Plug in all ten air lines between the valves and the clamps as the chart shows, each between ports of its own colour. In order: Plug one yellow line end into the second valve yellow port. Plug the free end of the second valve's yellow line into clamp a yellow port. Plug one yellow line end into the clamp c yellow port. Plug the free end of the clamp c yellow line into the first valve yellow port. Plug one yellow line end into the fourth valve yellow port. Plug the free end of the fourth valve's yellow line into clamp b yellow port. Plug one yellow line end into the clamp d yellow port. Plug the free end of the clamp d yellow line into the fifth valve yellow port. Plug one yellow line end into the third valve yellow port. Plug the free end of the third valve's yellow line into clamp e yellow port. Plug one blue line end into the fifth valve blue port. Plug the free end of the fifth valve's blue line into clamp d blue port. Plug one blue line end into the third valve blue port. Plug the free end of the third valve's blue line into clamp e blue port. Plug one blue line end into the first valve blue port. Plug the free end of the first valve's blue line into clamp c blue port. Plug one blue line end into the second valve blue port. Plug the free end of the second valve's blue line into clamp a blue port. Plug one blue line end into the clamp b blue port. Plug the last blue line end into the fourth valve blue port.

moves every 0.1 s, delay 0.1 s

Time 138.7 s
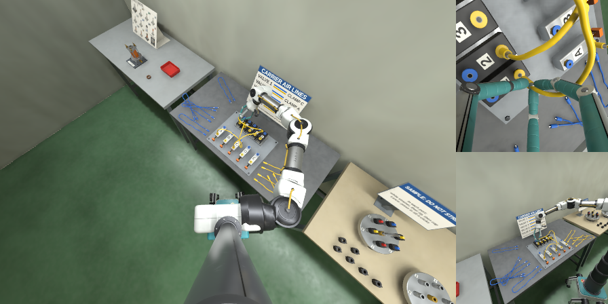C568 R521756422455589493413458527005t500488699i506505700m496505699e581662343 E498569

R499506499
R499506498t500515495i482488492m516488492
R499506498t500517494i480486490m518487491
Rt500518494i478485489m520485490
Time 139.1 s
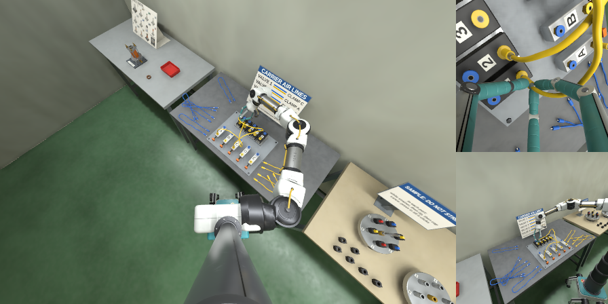C568 R522758423455589493413458527005t500489699i506506700m496506699e580664344 E498569

Rt500519493i477484488m521484489
hold
R498503498
hold
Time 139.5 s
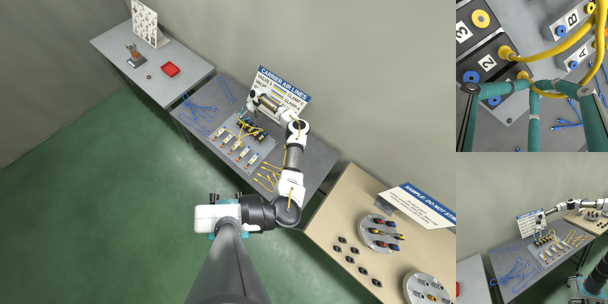C568 R522758423455589493413458527005t500489699i506506700m497506699e580664344 E498569

hold
R498504497
R497506497
R497507496
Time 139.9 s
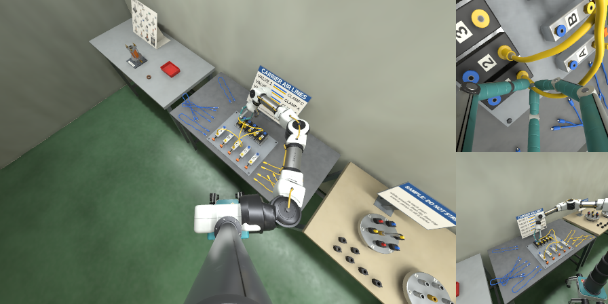C568 R522759423455589493413458527005t500489699i506507700m497506699e579664344 E498569

R497508496
hold
hold
hold
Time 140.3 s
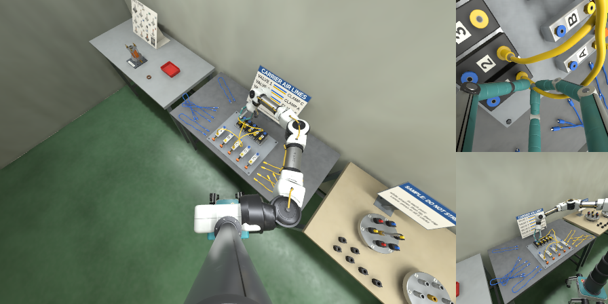C568 R521759423455589493413458527005t500490698i506508700m497507699e579664345 E498569

R498508497
R498509497e495503501
R499510497
R499510497
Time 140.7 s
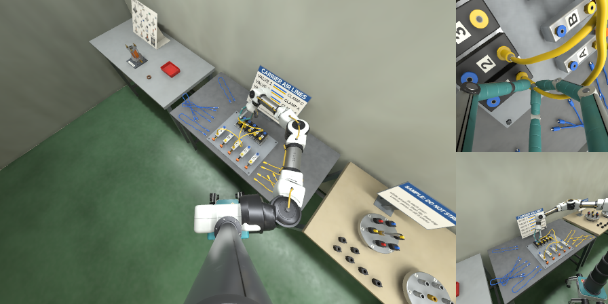C568 R521759423455589493413458527006t500491698i506508700m498508699e579665345 E498569

R499511497
hold
hold
R499511496
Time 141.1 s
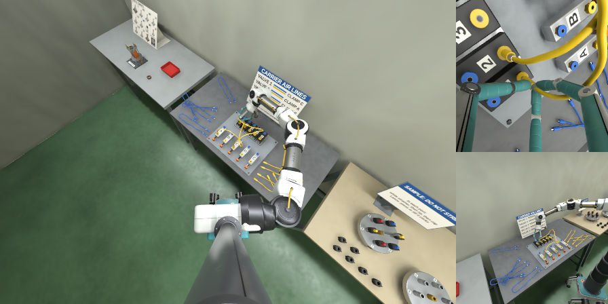C568 R521760424455589494413458527006t500492697i507509700m498509699e579664345 E498569

R499513496
R499514496
R499514496
R499514496
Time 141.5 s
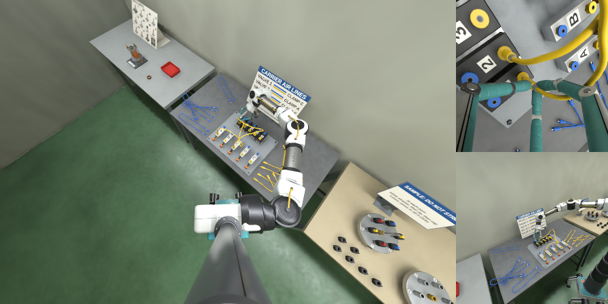C568 R521760424454589494413457527007t500493697i507510700m499510699e579665346 E498569

hold
hold
hold
R498515496
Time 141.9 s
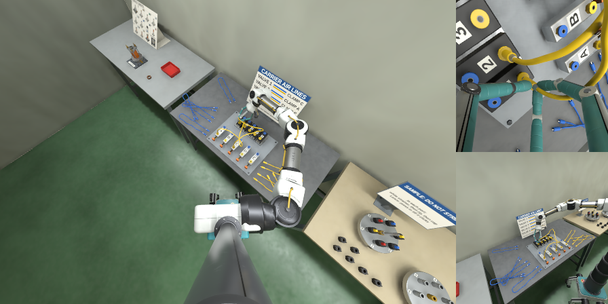C568 R522760424454589494414457527007t500493697i507510700m499510699e578665346 E498569

R498516495
R498516496
R498515495
hold
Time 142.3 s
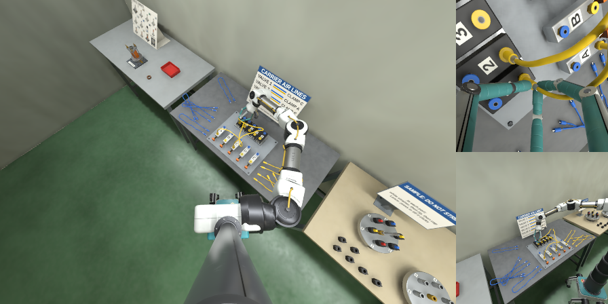C568 R522761424454589494414457527007t500493697i507510700m500510698e578666346 E498569

hold
hold
R498509497
R498504498
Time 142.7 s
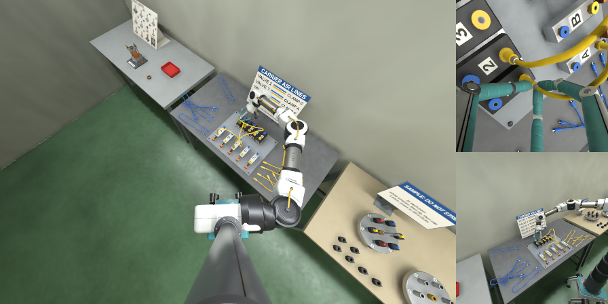C568 R522761424454589494414457527007t500493697i507510700m500510698e578666346 E498569

R498500499
R498497499
R498496499
R498497498
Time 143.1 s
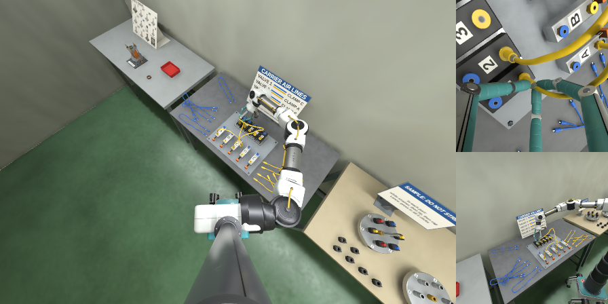C568 R522761423455589493413458527006t500491698i507508701m500508698e578665344 E498569

hold
Rt500511497i482486491m511487494
hold
hold
hold
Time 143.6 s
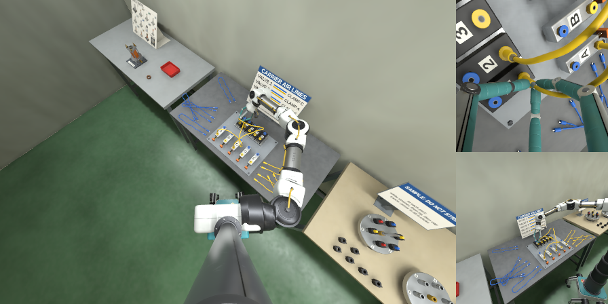C568 R522760422455589493413458527005t500490699i508507701m499507699e579665344 E498569

R498497498
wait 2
R499497498t500515495i480486490m514487492
Rt500517494i477485488m516485491
Rt500518493i475483487m518484489
hold
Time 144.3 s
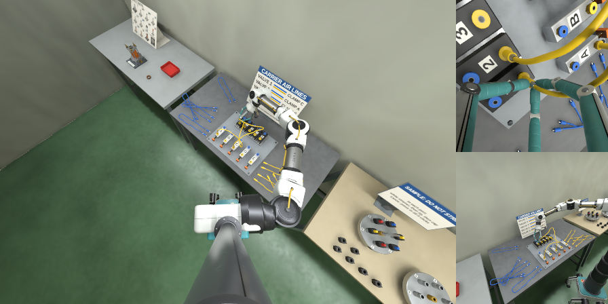C568 R522760422455589493413459527005t500489699i507507701m499506699e579664343 E498569

hold
Rt500494500i504503499m496503499
Rt500493500
Rt500493500i504503499m496503499
Rt500492501i505503500m494504501
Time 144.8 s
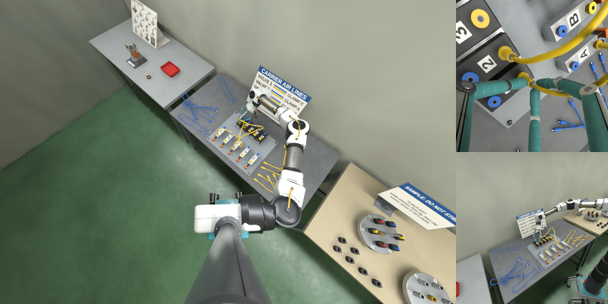C568 R521760422455589493413458527012t500484698i510508700m496508697e580664343 E498569

Rt500491501i506504500m492504501
Rt500491501i506504501
Rt500491501i504502501m494501501
Rt500491501i502500500m495499501
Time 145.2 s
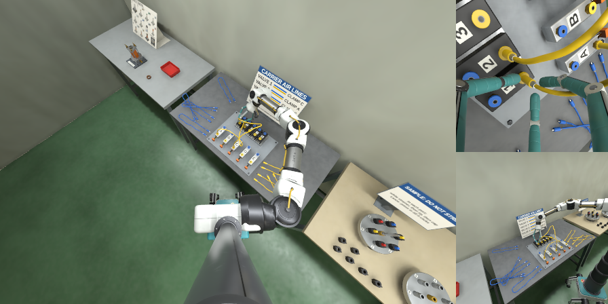C568 R522760422455589493413458527031t500471700i516511700m488512698e580664343 E498569

Rt500491500
Rt500492500
Rt500492500m498499501
Rt500491500i502500500m499499500
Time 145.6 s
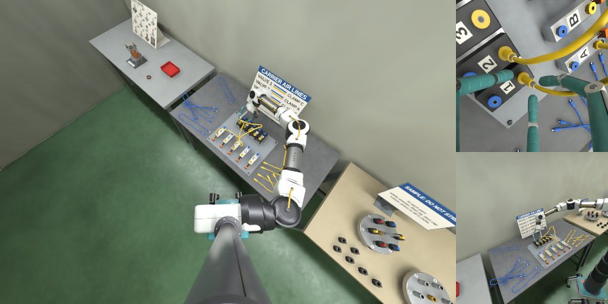C568 R522760422455589493413458527038t500461700i516510700m484511699e580664343 E498569

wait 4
R498498498
hold
hold
hold
R499488498
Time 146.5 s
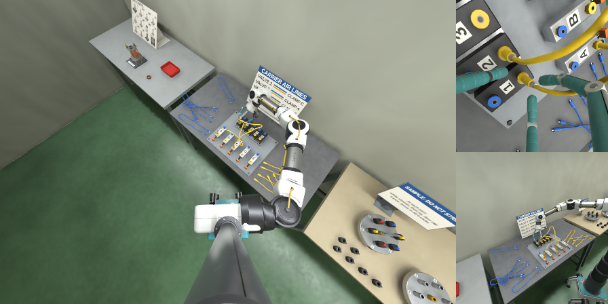C568 R521760422455589493413458527043t500454700i516509700m483510699e580664343 E498569

R499477498
R499465498e506481500
R499459498
R499453498
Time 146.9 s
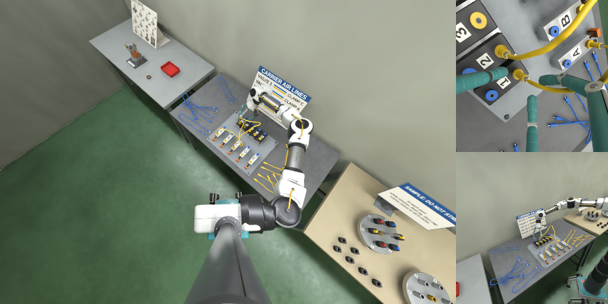C568 R521753422455589493413458527044t500454700i517509700m483510699e581661343 E498569

R499449498
R499443499e505474499
R499441498e504473498
R499440498e501473500
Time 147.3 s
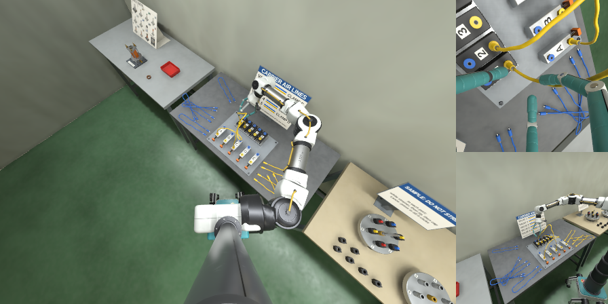C568 R521735422455589493413458527044t500454700i517509700m483510699e585652342 E498569

R498444498e500475498
R499452499e498480499
R499462498e497486501
R499477498e498493500
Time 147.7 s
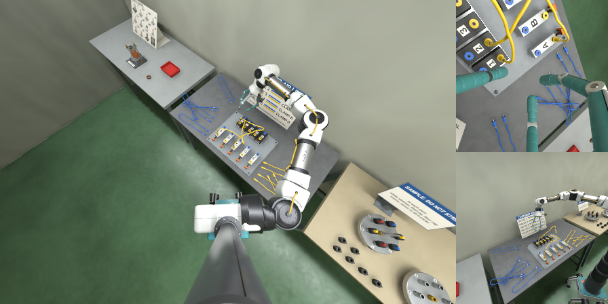C568 R521715422455589493413458527044t500454700i517509700m483510699e586641341 E498569

R499488499e497497501
hold
hold
hold
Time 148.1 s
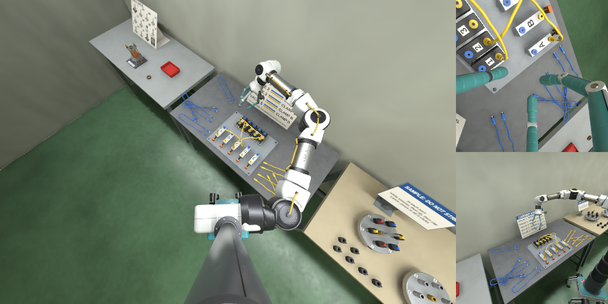C568 R521713422455589493413458527044t500454700i517509700m483510699e586640341 E498569

hold
hold
hold
R499499498
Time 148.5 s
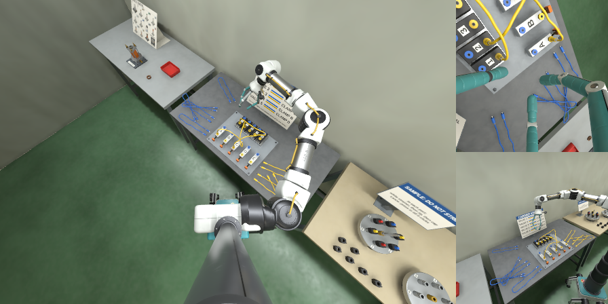C568 R521713422455589493413458527044t500454700i517509700m483510699e586640341 E498569

hold
hold
hold
hold
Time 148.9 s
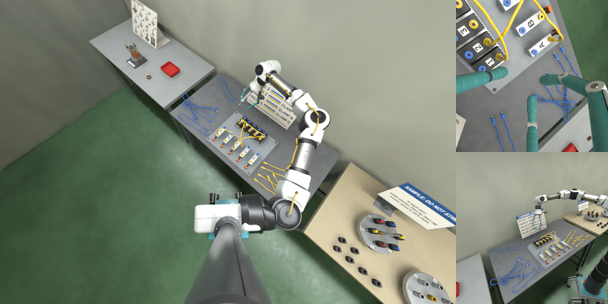C568 R521713422455589493413458527044t500454700i517509700m483510699e586640341 E498569

hold
hold
hold
hold
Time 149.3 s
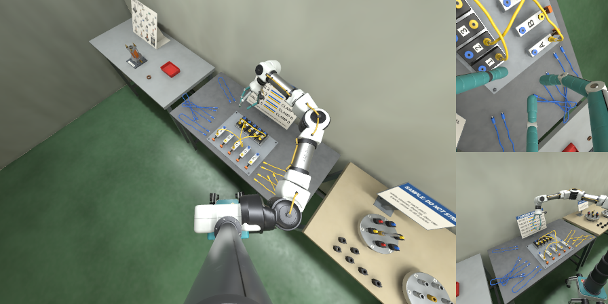C568 R521713422455589493413458527044t500454700i517509700m483510699e586640341 E498569

hold
hold
hold
B500501498
B500503492
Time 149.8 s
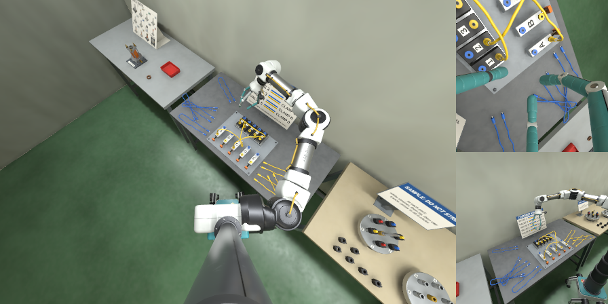C568 R521713422455589493413458527044t500454700i517509700m483510699e586640341 E498569

B500508481
B500512469
B501517457
B501521448
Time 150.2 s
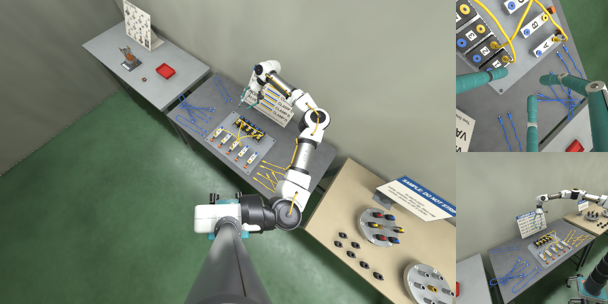C568 R520713422455589493413458527044t500454700i517509700m483510699e585640339 E498569

B501524439
B501526432
B502528426
B502530422
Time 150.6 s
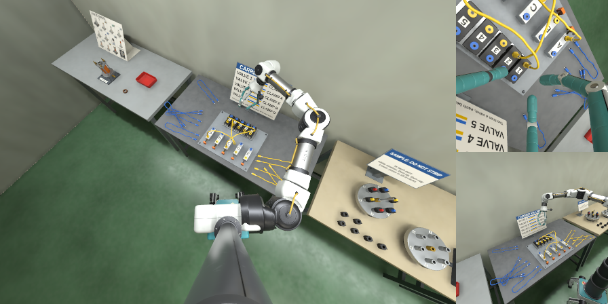C568 R520713422455589493413458527044t500454700i517509700m483510699e586640338 E498569

B503531420
B502531420
B502531421
B502529424
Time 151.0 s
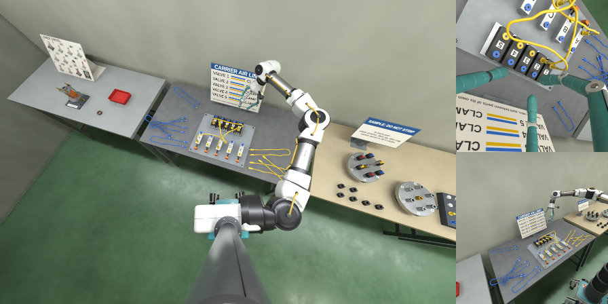C568 R521713422455589493413458527044t500454700i517509700m483510699e587640338 E498569

B502527430
B501524437
B501522445
B501518454
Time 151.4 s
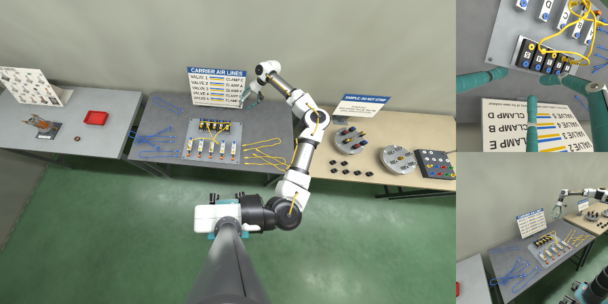C568 R521713422455589493413458527044t500454700i517509700m483510699e587640341 E498569

B501514465
B500509477
B500504488
hold
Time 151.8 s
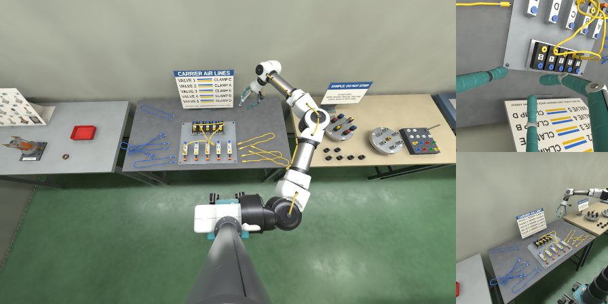C568 R522713422455589493413458527044t500454700i517509700m483510699e588640341 E498569

hold
hold
hold
hold
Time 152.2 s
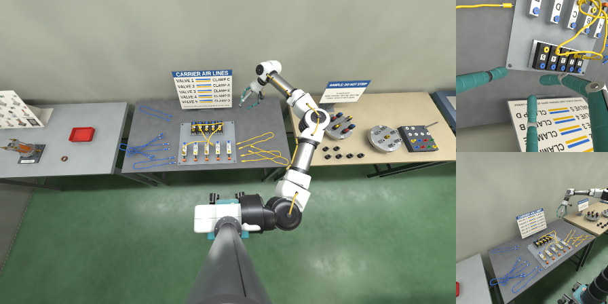C568 R522713422455589493413458527044t500454700i517509700m483510699e587640341 E498569

R498499497500502499500
R499499495500505499500
R499499493500508498500
R499498491500510498500
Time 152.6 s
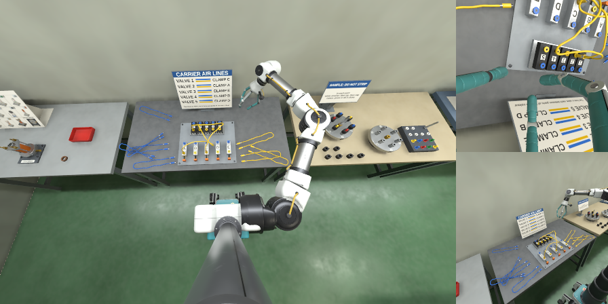C568 R522713422456589494414459530044t500454700i517509700m483510699e589639339 E498569

R499499489500513498500
R499499487500517497500
R499500484500520496500
R499500482500522496500e520485485
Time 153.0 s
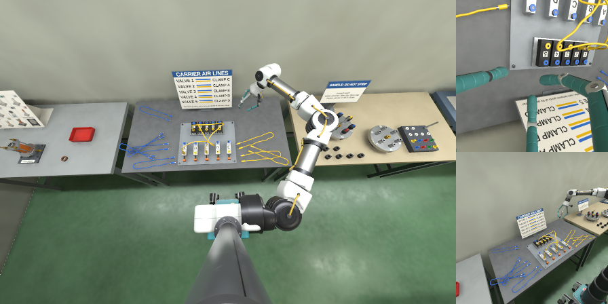C568 R522714419458591501419462544044t500454700i517509700m483510699e595636335 E498569

R498500482499523496500e516483486
R498500482499523496500e512483488
R498500483498523496500e509484489
R498500483498523496500
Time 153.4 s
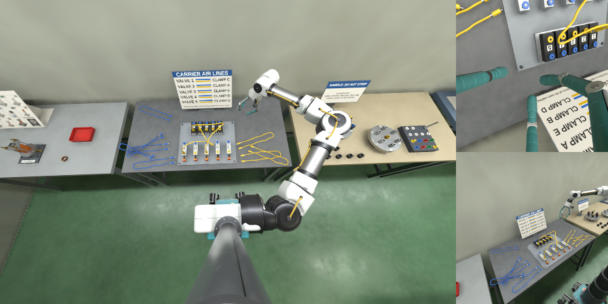C568 R522714414465593511432466565044t500454700i517509700m483510699e600629331 E498569

R499500483498523496500
R499500483498523496500
R499500483497524496500
R498500484497524497500
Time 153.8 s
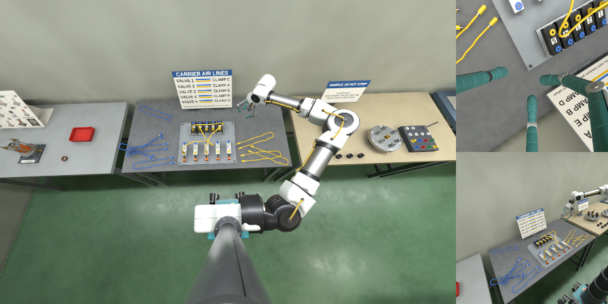C568 R523715409473595518451471582044t500454700i517509700m483510699e601624329 E498569

R498500484497524497500e496486498
R498500484497523497500
R498500484496523497500
R498500484496523497500
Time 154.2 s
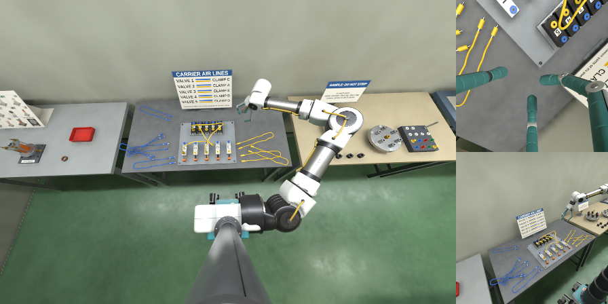C568 R523715404482596521475475594044t500454700i517509700m483510699e600620328 E498569

R498500485496523497500
R499500485496523498500e491490501
R499500485496523498500
R499500484495523498500
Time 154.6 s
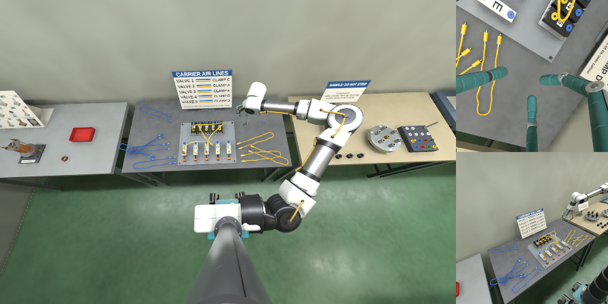C568 R524716400490598520501480598044t500454700i517509700m483510699e597616328 E498569

R499501484495523499500
R499500485495524499500
R499501485495523499500
R499500485495523499500
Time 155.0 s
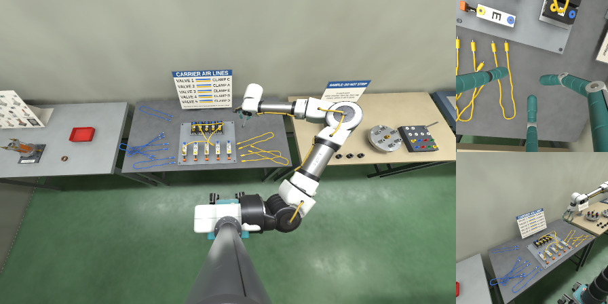C568 R524716395496599516525485596044t500454700i517509700m483510699e595614329 E498569

R499501485496523500500e495494500
R499501485496523500500e496494499
R500502485496523501500e497495499
R500503485495523501500
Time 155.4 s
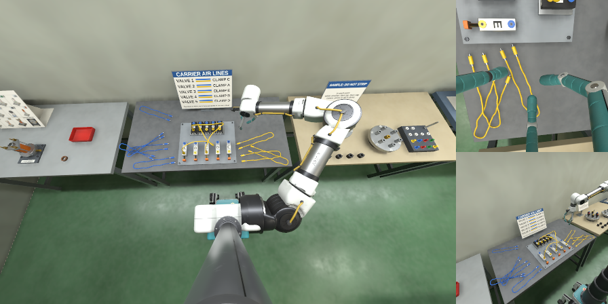C568 R525717389500599511553490584044t500454700i517509700m483510699e592611329 E498569

R500504485495523501500e507510501
R500505485495523502500e510515502
R501508485496523502500
R501509486496524502500
